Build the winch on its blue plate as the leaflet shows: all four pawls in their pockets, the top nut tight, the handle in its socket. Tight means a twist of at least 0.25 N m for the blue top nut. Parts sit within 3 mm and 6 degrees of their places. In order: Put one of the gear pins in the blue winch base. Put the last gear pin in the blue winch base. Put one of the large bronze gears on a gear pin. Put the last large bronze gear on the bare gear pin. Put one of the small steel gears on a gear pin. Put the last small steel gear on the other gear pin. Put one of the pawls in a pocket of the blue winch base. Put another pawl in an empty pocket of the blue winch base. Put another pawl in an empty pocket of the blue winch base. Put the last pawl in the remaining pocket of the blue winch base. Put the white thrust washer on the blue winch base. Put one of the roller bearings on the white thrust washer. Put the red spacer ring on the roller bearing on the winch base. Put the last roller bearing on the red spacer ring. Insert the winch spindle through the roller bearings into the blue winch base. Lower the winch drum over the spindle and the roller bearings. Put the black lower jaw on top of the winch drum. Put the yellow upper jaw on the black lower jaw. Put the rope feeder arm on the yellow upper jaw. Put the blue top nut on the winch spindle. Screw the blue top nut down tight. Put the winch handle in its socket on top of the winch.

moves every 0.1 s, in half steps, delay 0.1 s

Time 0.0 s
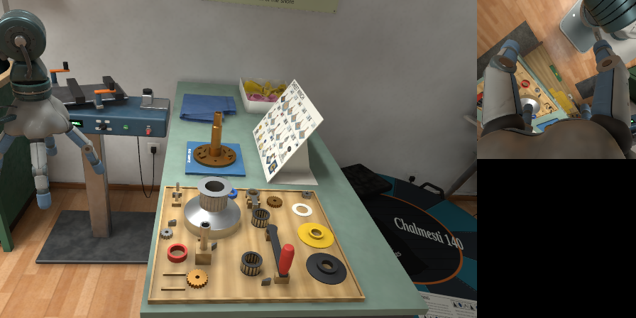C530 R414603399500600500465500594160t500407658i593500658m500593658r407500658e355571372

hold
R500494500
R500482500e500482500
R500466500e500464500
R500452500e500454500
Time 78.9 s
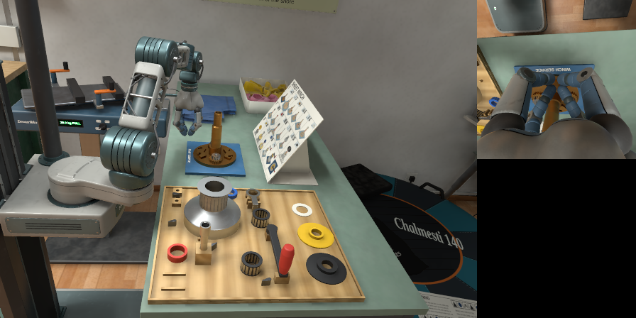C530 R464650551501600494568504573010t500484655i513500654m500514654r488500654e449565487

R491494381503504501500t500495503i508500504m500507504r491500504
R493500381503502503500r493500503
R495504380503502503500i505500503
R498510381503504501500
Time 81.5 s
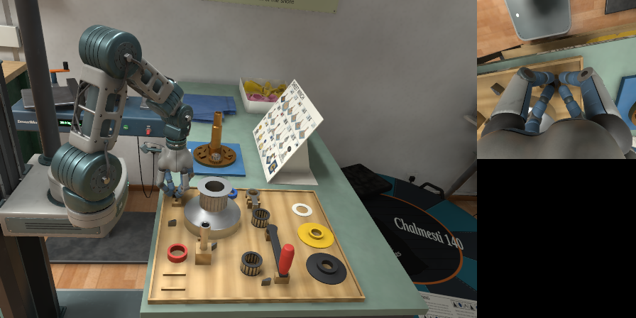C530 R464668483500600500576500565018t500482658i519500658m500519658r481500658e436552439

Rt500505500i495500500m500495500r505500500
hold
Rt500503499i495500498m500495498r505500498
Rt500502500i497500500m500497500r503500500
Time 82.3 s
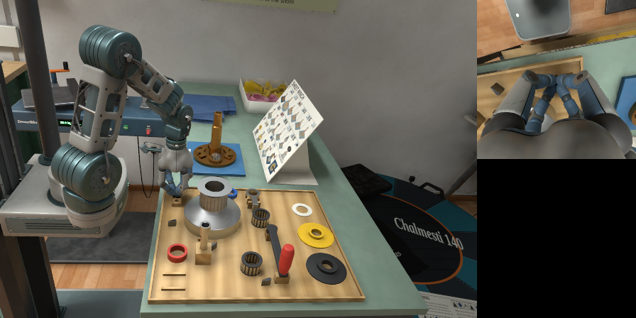C530 R464668483500600500576500565004t500488657i512500657m500512657r488500657e436552439

Rt500502499i496500499m500496499r504500499
Ri496500498
hold
R502500499t500503499m500496498
R511500500500498500500
R521500497500496500500
R527500497500496500500
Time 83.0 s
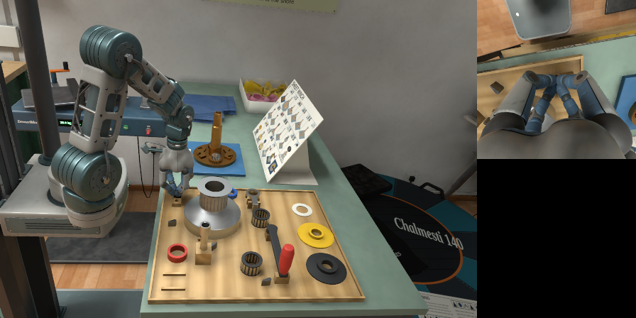C530 R466668482500600500576500565003t500488657i512500657m500511657r489500657e436552439

R527500497500494500500
R527500497500494500500r504500498
R525500498500496500500
Rt500499499i500500499m500501499r500500499
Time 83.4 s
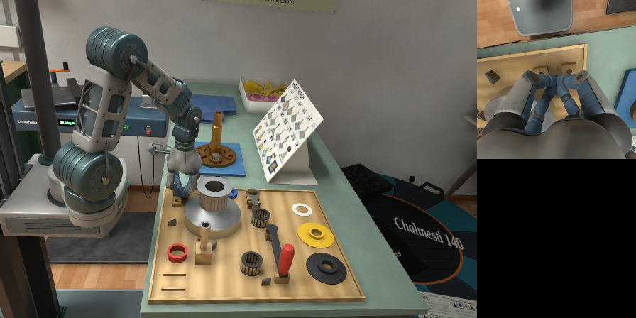C530 R471668482500600500573500568003t500489657i512500657m500511657r489500657e439553440

R506500499t500492500i507500500m500508500r492500500
Rt500488500i512500500m500513500r487500500
Rt500489501i512500501m500512501
hold
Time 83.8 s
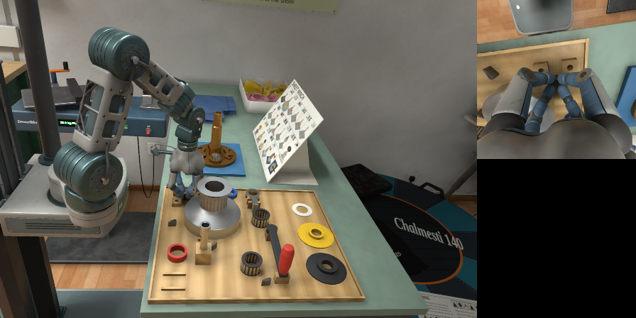C530 R473668482500600500573500568024t500478657i521500657m500521657r479500657e440553440

hold
Rt500499500i501500500m500501500
R500500500500498500500
R500500500500490500500
R500500500500482500500
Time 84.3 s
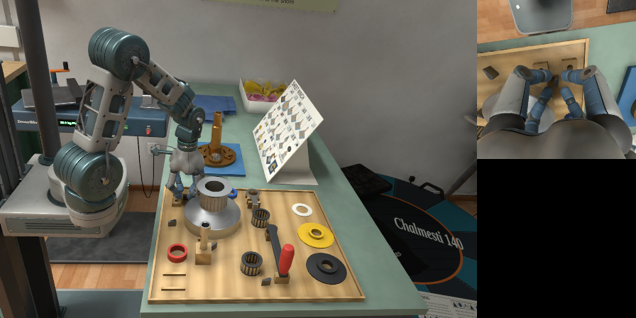C530 R473668482500600500572500569030t500475658i524500658m500524657r476500657e440553440

R500500500500474500500
R502500499500466500500
R502500499500462500500
R503500501500462500500
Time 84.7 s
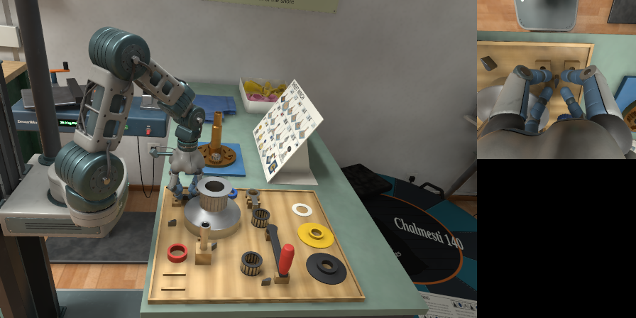C530 R473668482500600500556500583030t500475658i524500658m500524657r476500657e440553440

R503500501500462500500
R502500499500462500500
R500500500500462500500
R500500500500464500500
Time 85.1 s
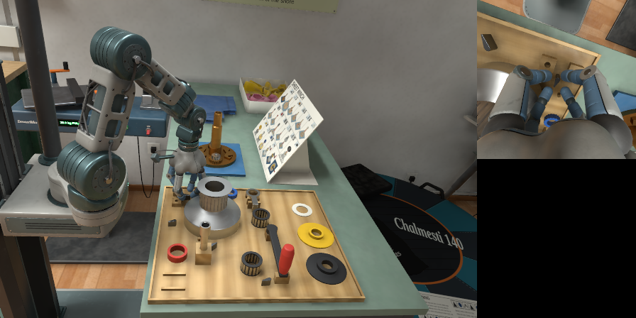C530 R473668482500600500535500594030t500475658i524500658m500524657r476500657e440553441

R502500499500466500500
R502500499500470500500
R500498500499476498500
R500498500499484498500
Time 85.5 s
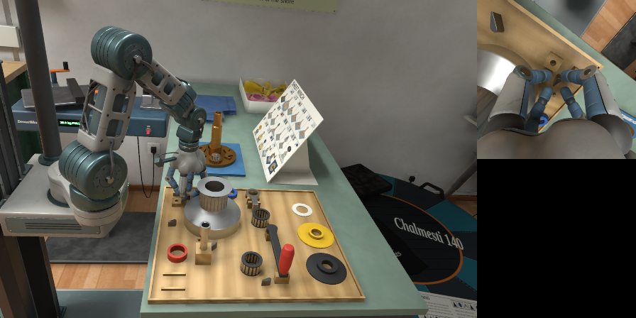C530 R473668482499600500508500600030t500475658i524500658m500524657r476500657e441553441

R500500500500492500500
hold
hold
hold
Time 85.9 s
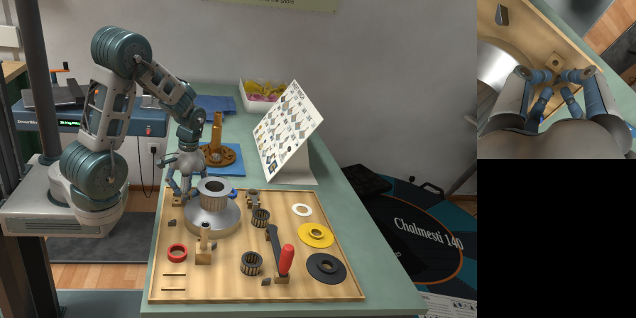C530 R473668482500600500503500600030t500475658i524500658m500524657r476500657e441552441

R501508502
R501516502500498500500
hold
R500504500
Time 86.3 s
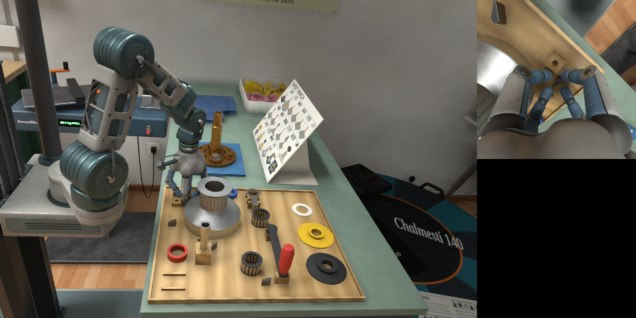C530 R473670482500600500502500600030t500475658i524500658m500524657r476500657e442553442

hold
Rt500506500i495500500m500495500r504500500
hold
Rt500506500i495500500
Rt500506500i494500500m500495500r504500500
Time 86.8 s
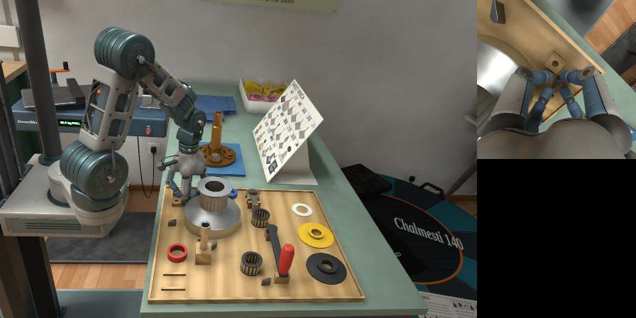C530 R473670482500600500502500600021t500480658i521500658m500521657r479500657e442553442

Rt500506500i499500500m500495500r499500500
Rt500506500m500495500r499500500
Rt500506500i500500499m500495500
Rt500506500m500495500
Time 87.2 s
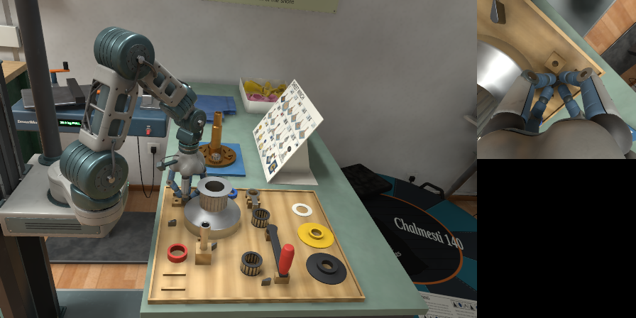C530 R473670482500600500502500600010t500487658i520500658m500516657r478500658e442553442

Rt500500499m500495500
Rt500503498i496500498m500497498r503500498
Rt500507495i489500495m500490494r510500495
Rt500512494i483500492m500485491r516500493
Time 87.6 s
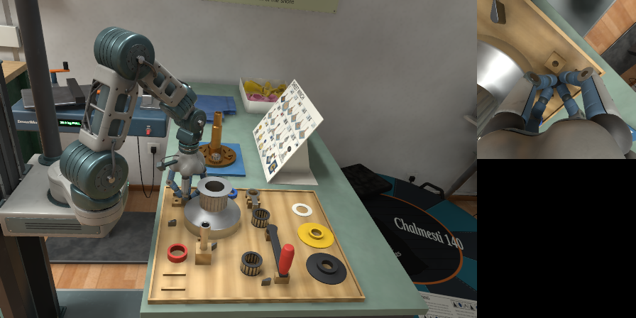C530 R473670482500600500502500600005t500489658i520500657m500513658r479500657e442553442

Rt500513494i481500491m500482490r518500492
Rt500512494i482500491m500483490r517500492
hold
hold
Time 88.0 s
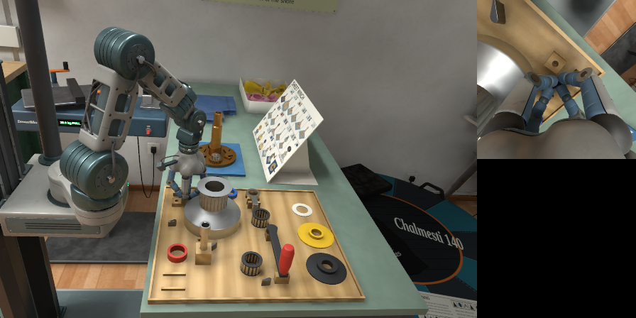C530 R473670482500600500502500600002t500491657i518500657m500512657r480500657e442553442

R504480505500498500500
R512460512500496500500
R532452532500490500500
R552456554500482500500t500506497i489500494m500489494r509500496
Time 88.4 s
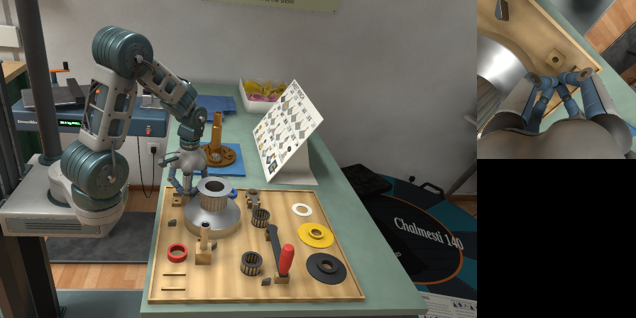C530 R475664484500600500500500600000t500495655i513500655m500509655r486500654e442552441

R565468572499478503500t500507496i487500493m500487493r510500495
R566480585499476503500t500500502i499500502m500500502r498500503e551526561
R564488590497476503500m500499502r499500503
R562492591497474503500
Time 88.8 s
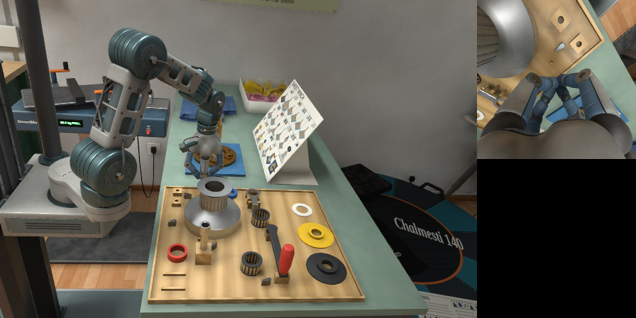C530 R488658499498600499484500599000t500494657i515500657m500510657r485500656e452557453

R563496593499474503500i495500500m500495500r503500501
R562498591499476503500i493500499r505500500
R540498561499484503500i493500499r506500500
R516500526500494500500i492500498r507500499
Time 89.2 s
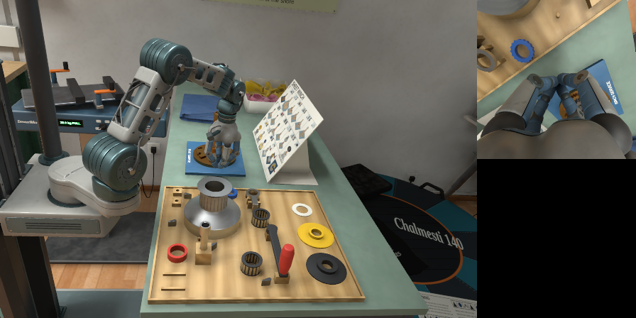C530 R501657517495600497467501594000t500493658i514500659m500509659r485500658e464563468

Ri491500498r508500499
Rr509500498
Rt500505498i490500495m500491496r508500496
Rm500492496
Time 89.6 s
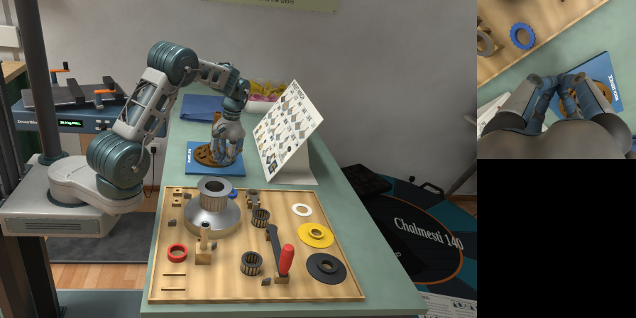C530 R501657519495600497466501594000t500492658i513500661m500509659r487500660e463564468

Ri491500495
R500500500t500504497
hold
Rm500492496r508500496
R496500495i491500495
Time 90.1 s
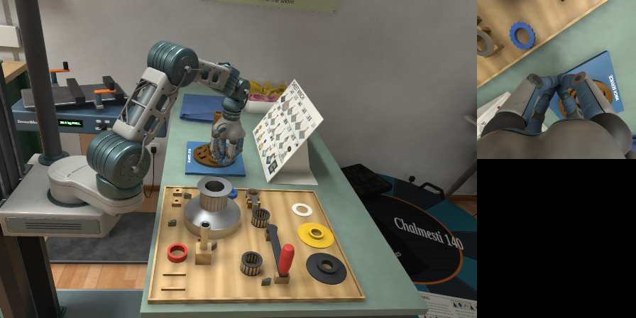C530 R501657519495600497466501594000t500493658i513500660m500509659r487500659e463564468

R483500481500504500500t500500499i495500496m500497497r504500497
R465502465501510497500t500494499i501500497m500503498r500500498
R447502445502516495500t500488499i512500498m500515499r488500499
R437500432500520496500t500484500m500515499r489500499
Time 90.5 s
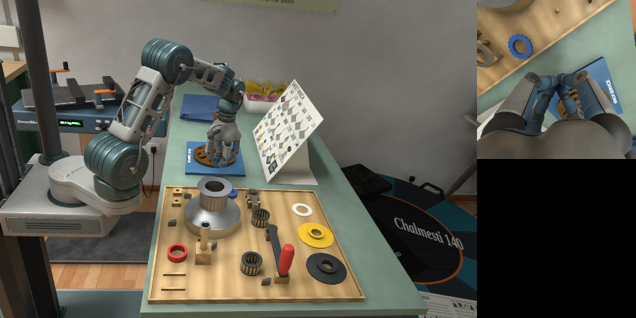C530 R495658512497600498472501596005t500488657i516500658m500512657r485500658e458560462

R434498424501520497500
R433500422501520497500m500506500
R435502422501522497500
R441506421501522497500
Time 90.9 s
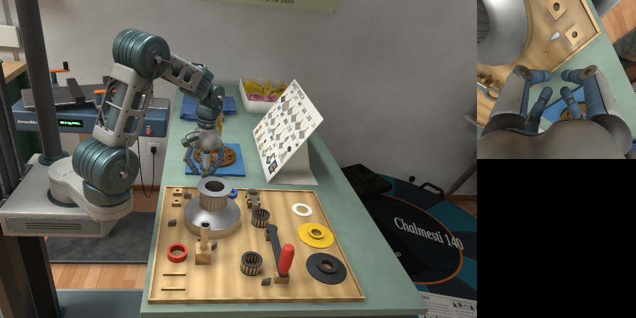C530 R481658496500600499487501599029t500476657i525500657m500524657r475500658e446553447

R453518429500522500500i499500500r501500500
R468526442500520500500
R485530461500514500500
R497526477500508500500
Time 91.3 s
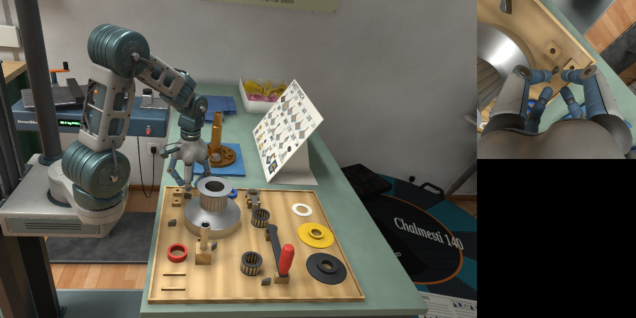C530 R474662485501600500500500600030t500475657i524500657m500524657r476500658e440551440

R500516489
R501506497500502500500
R500500500
hold
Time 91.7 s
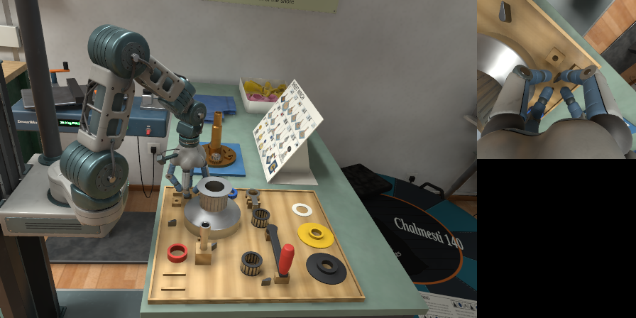C530 R474665482501600500503500600030t500475657i524500657m500524657r476500658e440552440

hold
R503508501500500504500
R504520500500502509500
R504526500500502509500
R503524501500502504500
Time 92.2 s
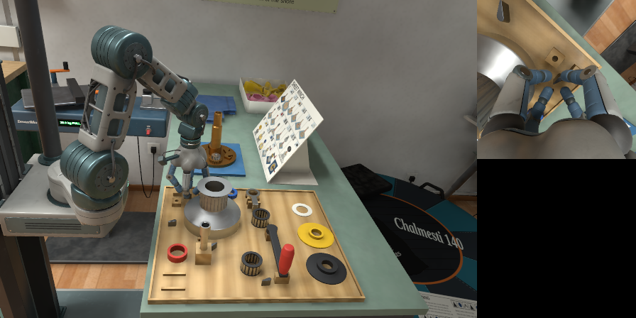C530 R474666483498600500503501600030t500475657i524500657m500524657r476500658e442553442

R500514500
R500506500
hold
hold
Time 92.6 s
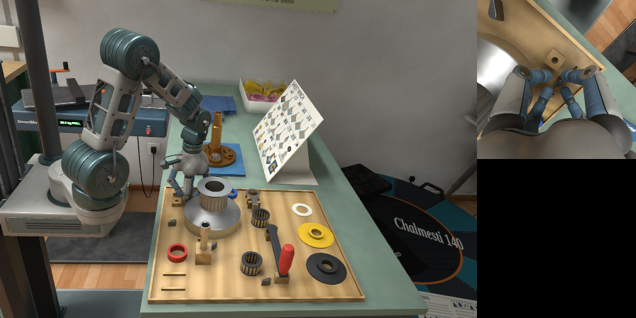C530 R475670483496600499504501600030t500475657i524500657m500524657r476500658e444554444

Rt500505500i495500500m500495500r505500500
hold
Rt500505500i495500500m500495500r505500500
Rt500505500i495500500m500495500r506500500
Rt500505500i500500499m500495500r501500500
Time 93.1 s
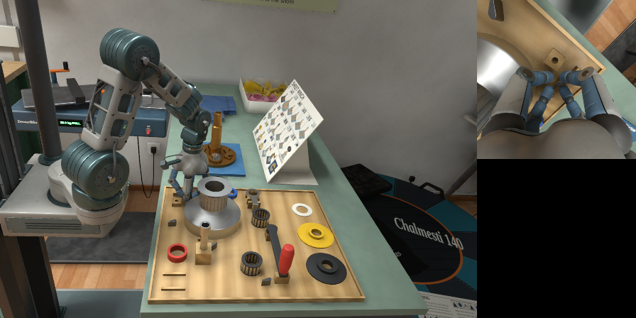C530 R475670483496600499504501600021t500480657i521500658m500520657r480500658e444554444

Rt500505500i500500499m500495500r500500499
Rt500505500i500500499m500495500
Rt500505500m500495500
Rt500505500m500497500
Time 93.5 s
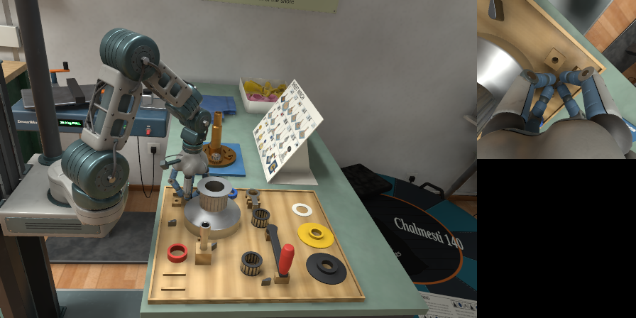C530 R475670483496600499504501600010t500486657i521500658m500515658r480500658e444554444

Rt500505500m500500499
Rt500501499i498500499m500497498r502500499
Rt500504497i491500496m500490495r509500496
Rt500508495i484500493m500482491r515500493
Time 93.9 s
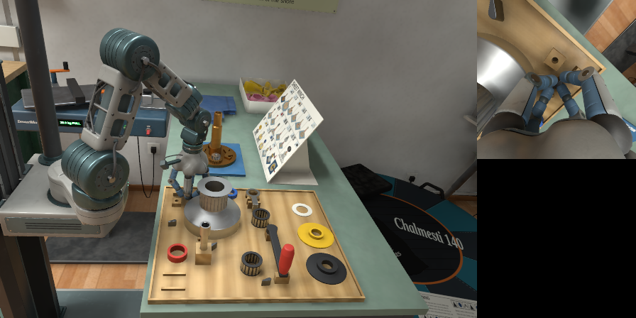C530 R475670483496600499504501600005t500490658i521500658m500514658r480500657e444554444

Rt500511494i481500491m500480489r518500491
hold
hold
R503480503
